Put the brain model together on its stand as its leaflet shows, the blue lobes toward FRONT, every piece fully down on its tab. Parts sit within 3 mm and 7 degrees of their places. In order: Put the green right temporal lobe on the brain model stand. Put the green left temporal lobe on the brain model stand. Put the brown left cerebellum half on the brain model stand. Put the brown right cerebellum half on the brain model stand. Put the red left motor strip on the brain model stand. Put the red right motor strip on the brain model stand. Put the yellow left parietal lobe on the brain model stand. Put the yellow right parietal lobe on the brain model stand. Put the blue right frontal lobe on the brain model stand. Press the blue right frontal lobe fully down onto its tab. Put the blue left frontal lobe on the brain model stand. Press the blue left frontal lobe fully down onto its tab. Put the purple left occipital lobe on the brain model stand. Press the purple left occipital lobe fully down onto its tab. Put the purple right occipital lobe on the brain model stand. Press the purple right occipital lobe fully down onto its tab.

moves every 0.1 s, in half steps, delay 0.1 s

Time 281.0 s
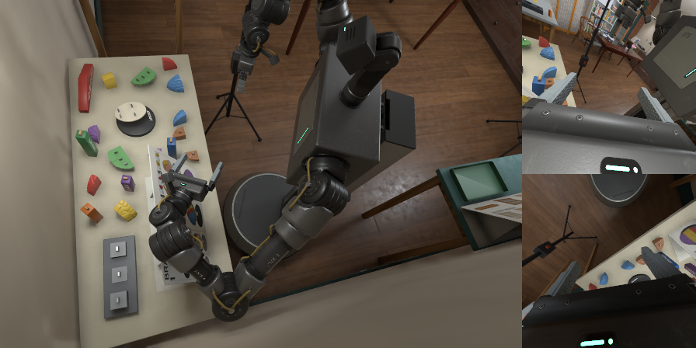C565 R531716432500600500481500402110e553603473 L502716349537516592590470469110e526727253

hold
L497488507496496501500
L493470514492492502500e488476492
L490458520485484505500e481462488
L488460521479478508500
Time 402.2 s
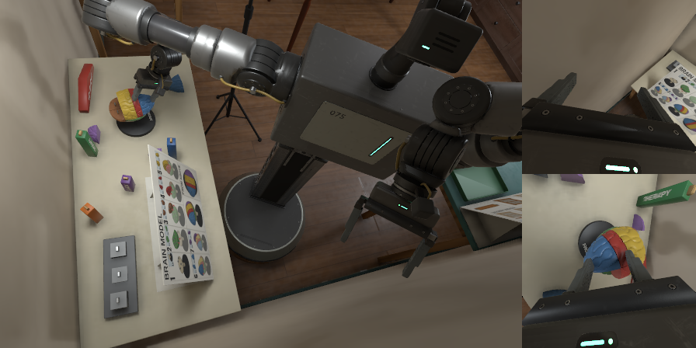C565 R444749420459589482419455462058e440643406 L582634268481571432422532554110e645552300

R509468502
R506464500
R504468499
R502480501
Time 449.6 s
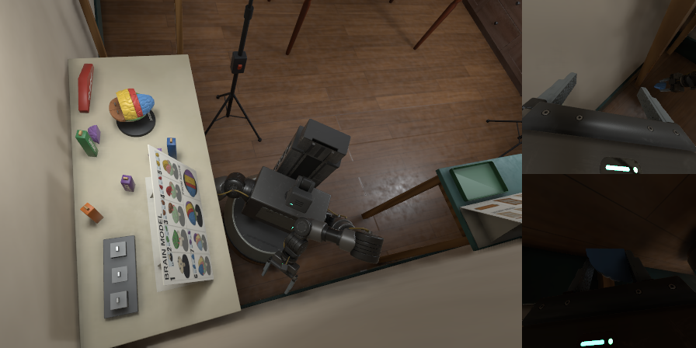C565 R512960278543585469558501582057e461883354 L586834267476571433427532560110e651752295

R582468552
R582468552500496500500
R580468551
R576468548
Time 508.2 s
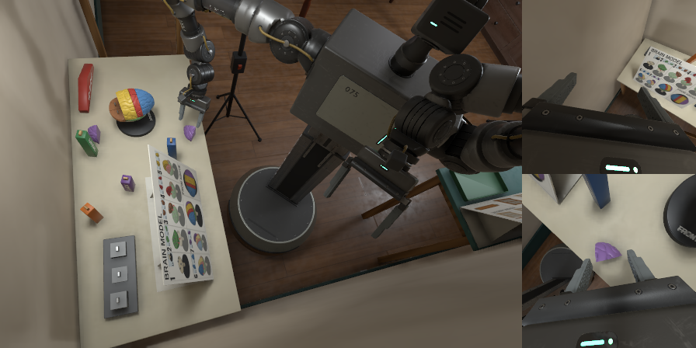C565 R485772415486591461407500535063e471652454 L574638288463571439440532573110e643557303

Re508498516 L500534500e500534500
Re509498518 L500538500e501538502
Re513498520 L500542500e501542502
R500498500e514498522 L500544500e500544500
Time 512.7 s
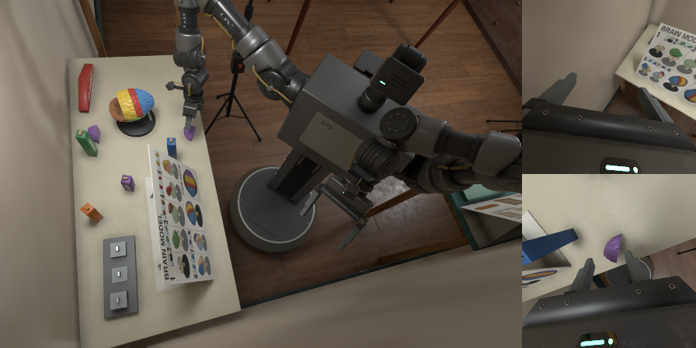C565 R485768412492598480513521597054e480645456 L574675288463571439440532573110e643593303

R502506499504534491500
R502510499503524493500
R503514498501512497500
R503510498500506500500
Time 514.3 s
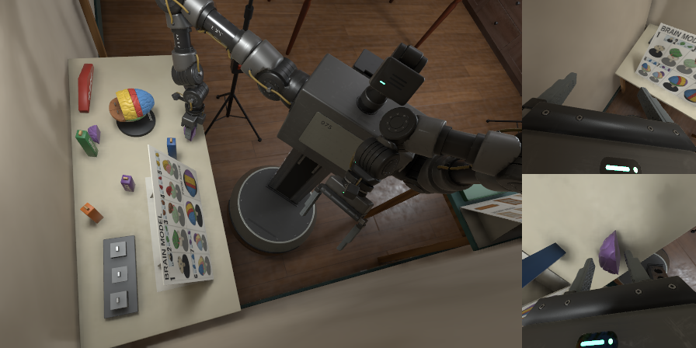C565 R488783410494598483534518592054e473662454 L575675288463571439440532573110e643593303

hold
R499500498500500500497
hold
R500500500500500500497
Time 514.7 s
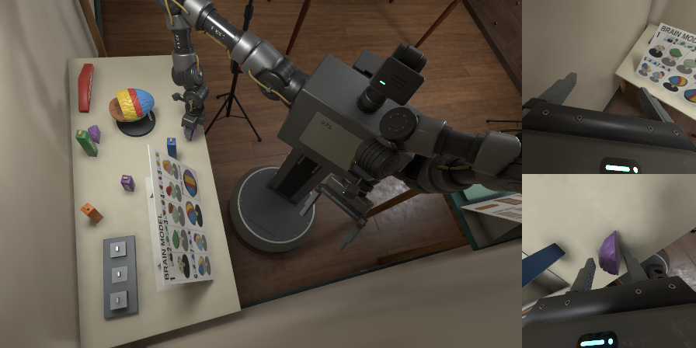C565 R488783409494598484534518592051e473663454 L574675288463571439440532573110e643593303

hold
R500500500500500500497
hold
R502498499500500500497
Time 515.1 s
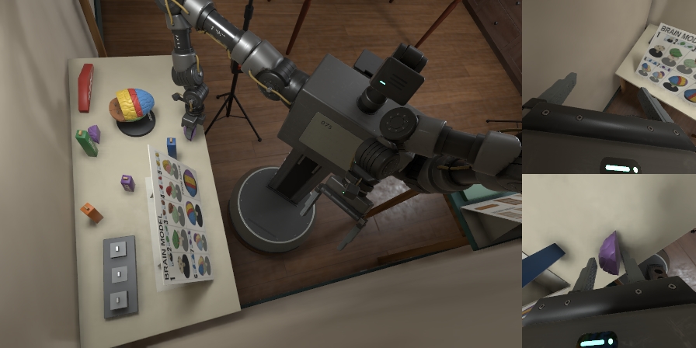C565 R487783409494598484534518592045e473663454 L574675288463571439440532573110e643593303

hold
R500500500500500500497
R500500500
R500500500500500500497
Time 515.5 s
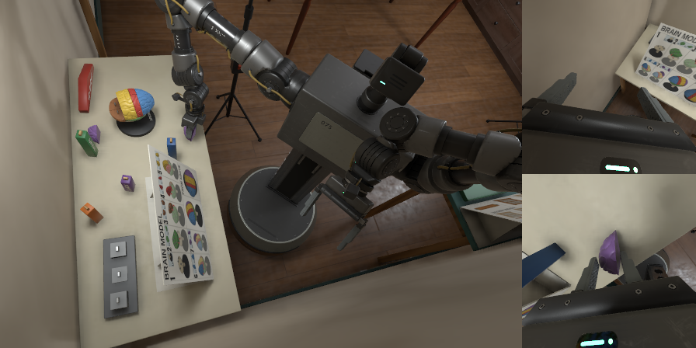C565 R488783409494598484534518592039e473663454 L575675288463571439440532573110e643593303

hold
R500500500500500500497
hold
R500500500500500500497
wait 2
R498466501501502497500
R494432502501506497500
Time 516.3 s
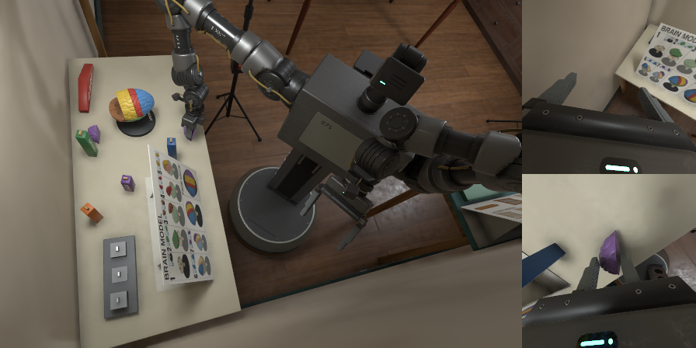C565 R488783409494598484534518592037e473663454 L575675288463571439440532573110e643593303

R479402501503512493500
R471394502505516492500
R459390502505518490500
R454394503507520489500
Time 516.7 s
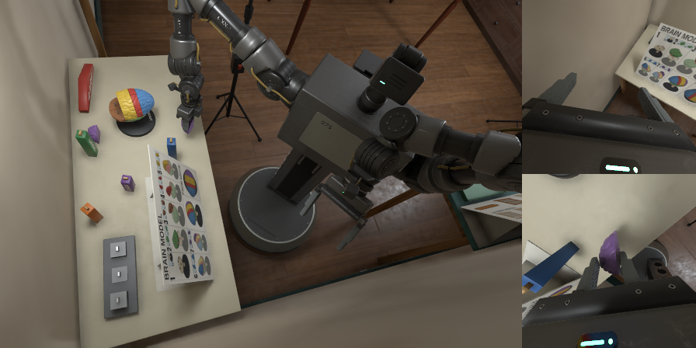C565 R484767410496599486542515590037e478645453 L575675288463571439440532573110e643593303

R448396504507522489500
R445396506507522489500
R438402506505520490500
R429410504506520491500
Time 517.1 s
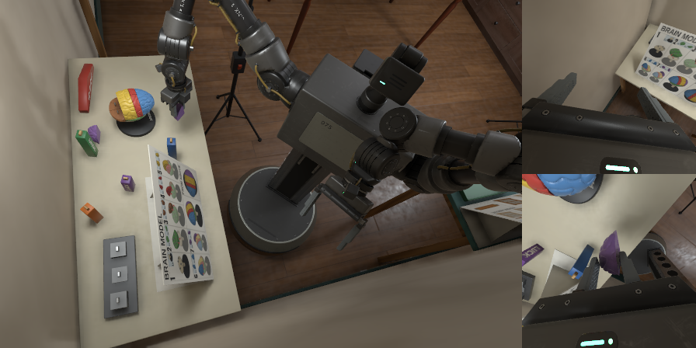C565 R474746411502599490555507583037e489624449 L574675288463571439440532573110e643593303

R416424506508520490500
R406438505508520490500
R394452505508520490500
R392466504508520490500
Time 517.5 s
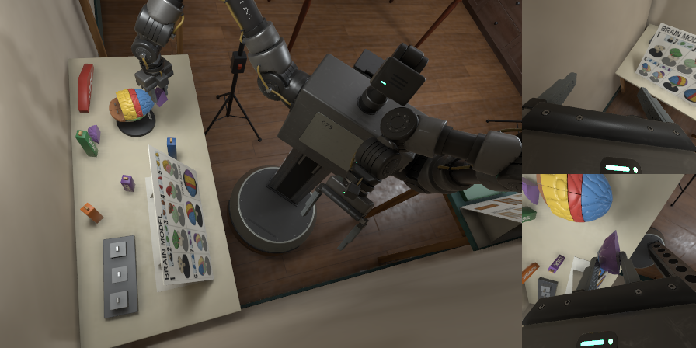C565 R458730412508600494566499575037e492616442 L575675288463570439440532573110e643593303

R387482505509520492500
R387494508507520493500
R387504508508520495500
R387514508510520494500
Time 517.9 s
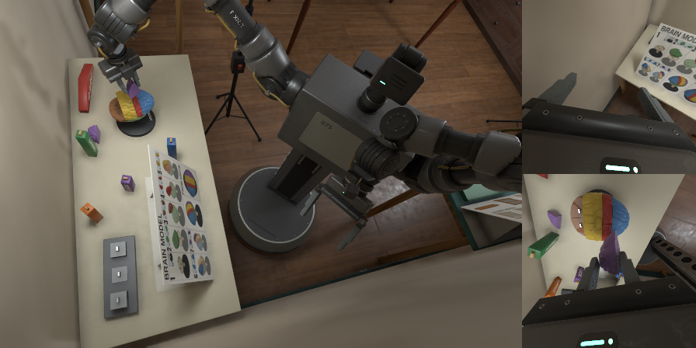C565 R436725413514599499576490565037e482621431 L575675288463570439440532573110e643593303

R393532506510520494500
R404552506510520494500
R438580506510520494500
R472598508511520495500
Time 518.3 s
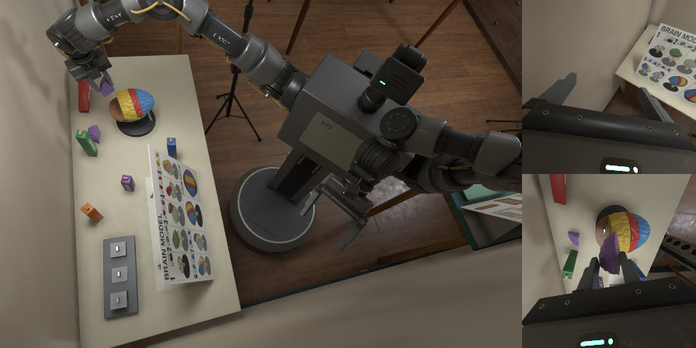C565 R415730414519598503583482553037e468637415 L574675288463570439440532573110e643593303

R501596509510516496500
R513578509506512498497 L503498501
R516552507
R513530506501502502500
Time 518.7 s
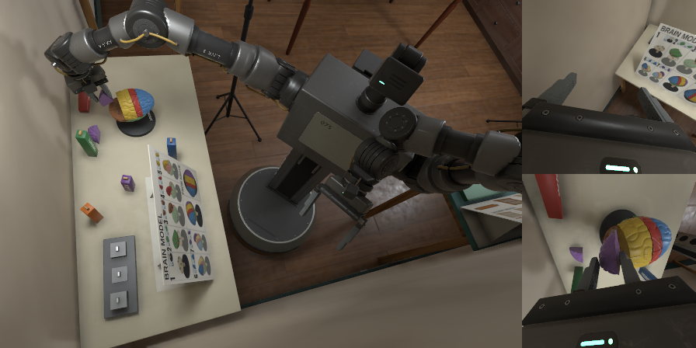C565 R412748415524597507588476542037e461652411 L574675288463571439440532573110e643593303

R508512502
R506504501
hold
R501500502
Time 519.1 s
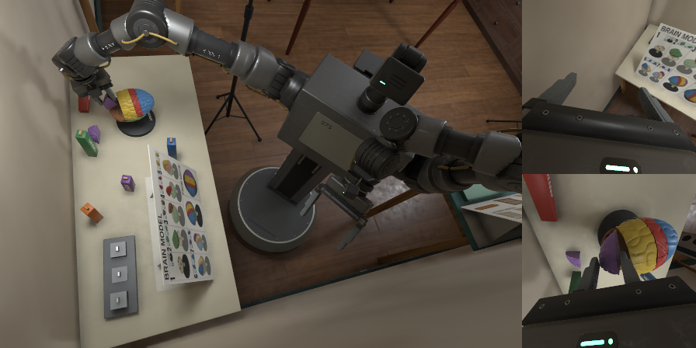C565 R414753416523597507588476541037e461654413 L574675288463571439440532573110e644593303

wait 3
R503502501
R506504501500502500500
hold
R503502501
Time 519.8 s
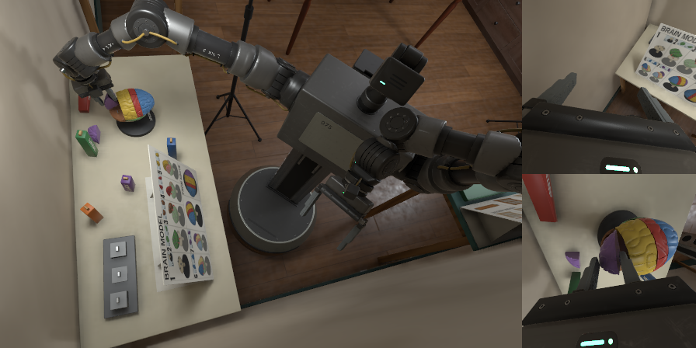C565 R415753416523597507588476540037e461654413 L574675288463571439440532573110e644593303

R502504499
R502508499
R500506500
hold
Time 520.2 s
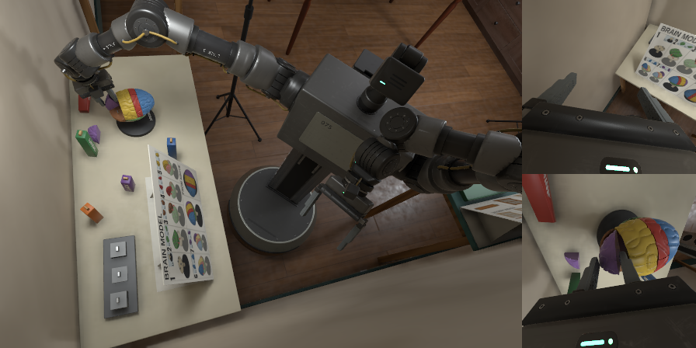C565 R415754416523597507589476540037e461654413 L574675288463571439440532573110e644593303

R499504503498500501500
R497504502496498500500
R498504504493498500500
R498504504492498503500
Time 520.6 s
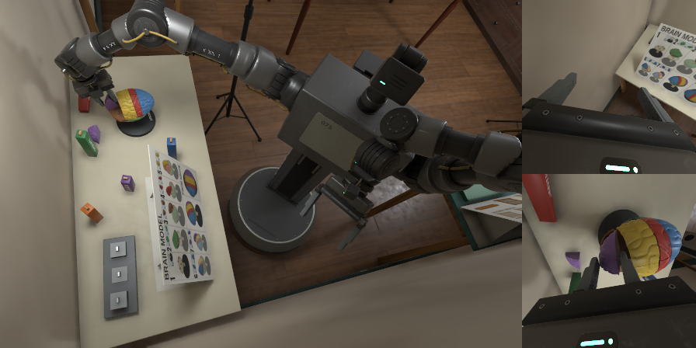C565 R414754416522597505589478541037e461655414 L575675288463571439440532573110e644593303

R500502504493500507500
R502502503494502513500
R505502504493502516500
R504502502493502516500
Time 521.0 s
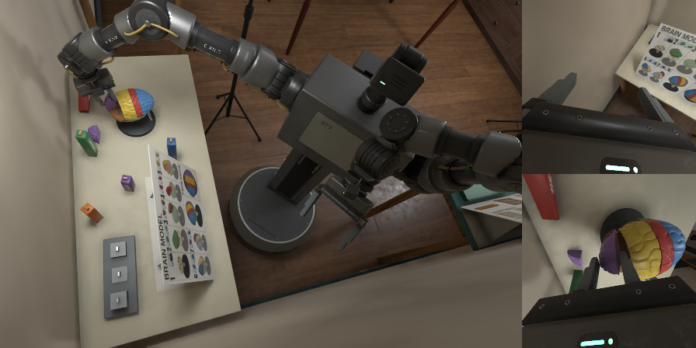C565 R414755417516599500590485542037e463652423 L574675288463571439440532573110e644593303

R503500501495500510500
hold
R500500500
hold
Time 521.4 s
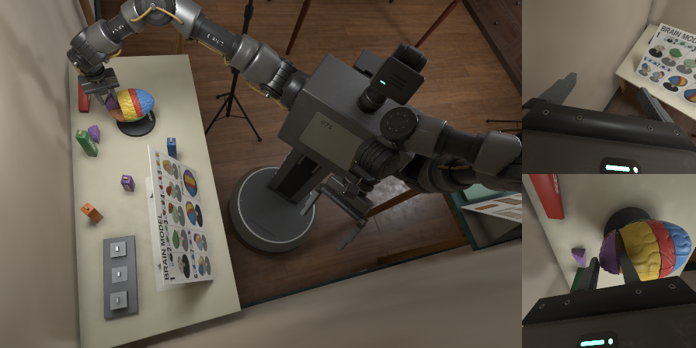C565 R415755417510599496590492542037e465651428 L574675288463571439440532573110e644593303

hold
R500500500500500500504
R500498500
R498484501
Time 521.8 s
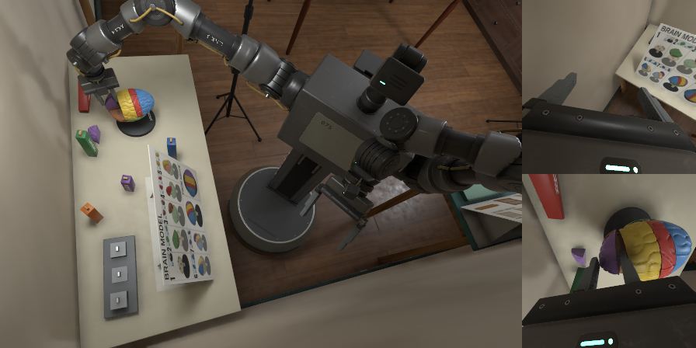C565 R414755417510599496590492542040e465651427 L574675288463571439440532573110e644593303

R496470500
R489456502
R485454502
R469472503
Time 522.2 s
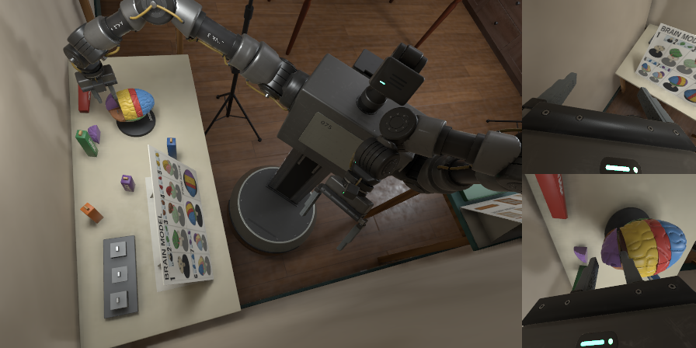C565 R413750417510599496590492542041e465648427 L574675288463571439440532573110e644593303

R453496501
R445514499
R448520500
R469526503
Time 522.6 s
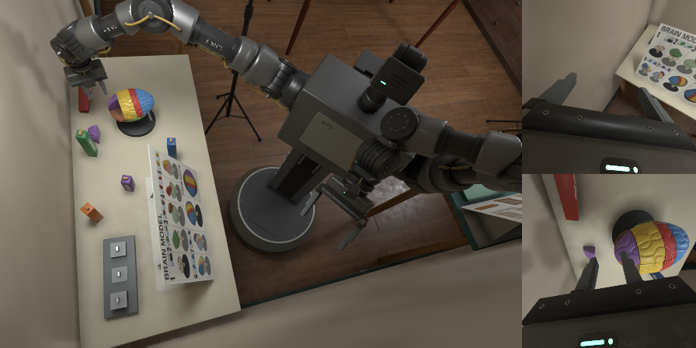C565 R405748417511599497590492542041e463652421 L575675288463570439440532573110e644593303

R490532504
R507526500
R513516499
R517506497
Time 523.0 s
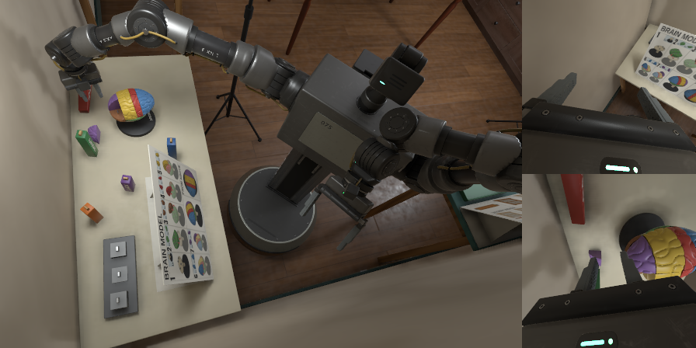C565 R402754418511599497590492542041e461658419 L574675288463571439440532573110e644593303

R518502495
R518500495
R517500497
R511498498
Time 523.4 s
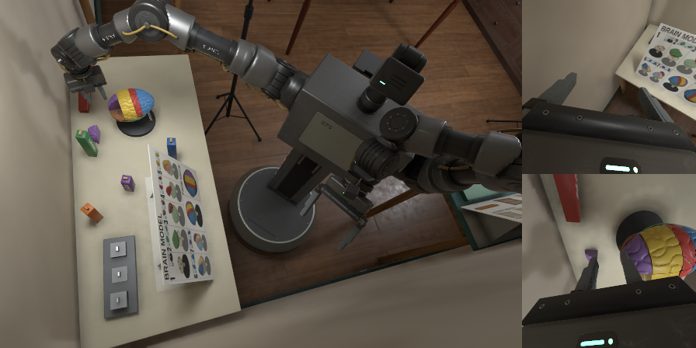C565 R405754417510599496590492542041e461656421 L574675288463571439440532573110e644593303

hold
R497498499
R494494502
R492480503
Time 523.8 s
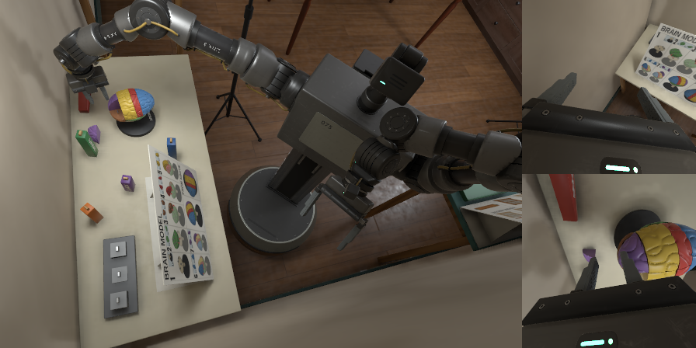C565 R406754417510599497590492542041e462655421 L574675288463571439440532573110e644593303

R492466503
R494462502
R497468502
R498480501
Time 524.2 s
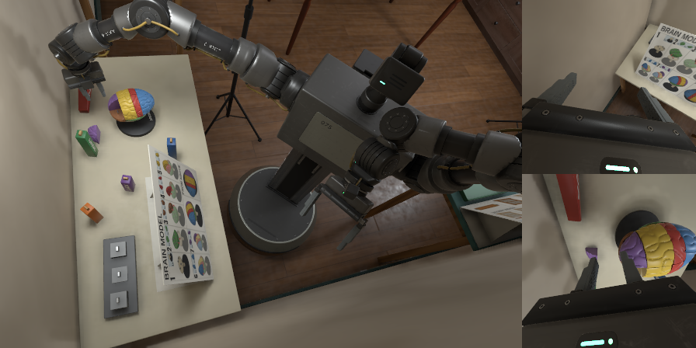C565 R405749417510599496590492542041e462653420 L574675288463571439440532573110e644593303

R500490500
R500498500
hold
hold
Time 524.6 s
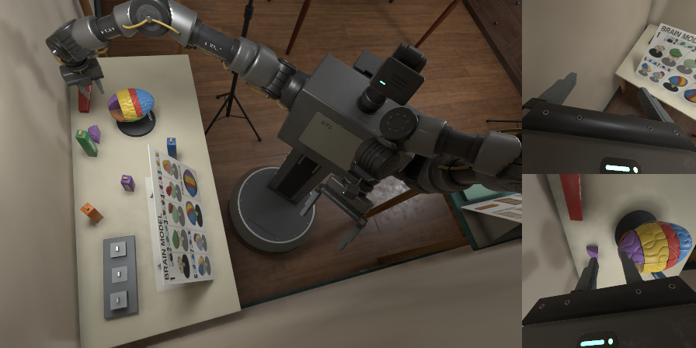C565 R404746417510599496590492542041e463652420 L574675288463571439440532573110e644593303

hold
R502498499 L500502500
L500508500
R500498500e503500498 L500514500e500514500
Re505506497 L502522499e503524501
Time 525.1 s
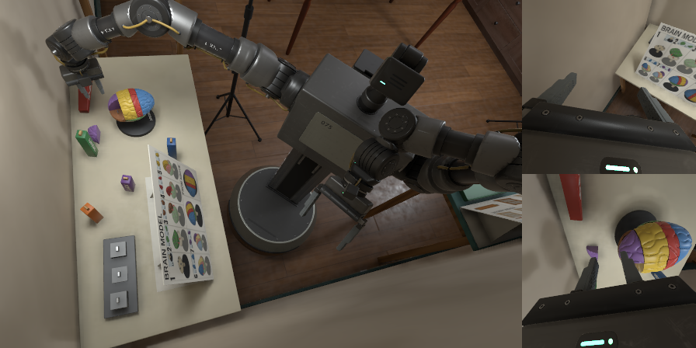C565 R404746417510599497590492542041e463652420 L574676288463571439440532573110e643594303

Re508510497 L502528499e506534501
Re508512497 L502534499e503536501
Re510516496 L500538500e500540500
Re508518495 L500542500e500542500
